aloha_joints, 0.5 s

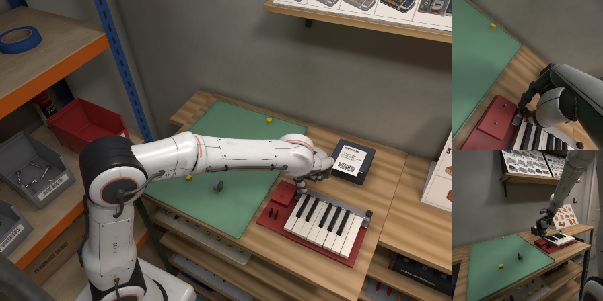R joints 36 11 108 22 40 -65, 577 -278 947, -3 -1 -100, 100 -8 -3, 0, tips 7 56 177, 34 75 178, 9 63 99, -14 58 88, -31 57 80. Torso joints 443. Base. Camera -86 -450 1801, 58 38 -71, 47 -88 -9
[0.634, 0.184, 1.885, 0.379, 0.694, -1.131, 0.00, 0.007, 0.056, 0.177, 0.034, 0.075, 0.178, 0.009, 0.063, 0.099, -0.014, 0.058, 0.088, -0.031, 0.057, 0.080, 0.443, 0.000, 0.000, 0.000]

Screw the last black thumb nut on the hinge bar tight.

[0.634, 0.184, 1.885, 0.379, 0.694, -1.131, 0.00, 0.021, 0.061, 0.174, 0.026, 0.071, 0.175, 0.009, 0.063, 0.099, -0.014, 0.058, 0.089, -0.030, 0.057, 0.079, 0.443, 0.000, 0.000, 0.000]
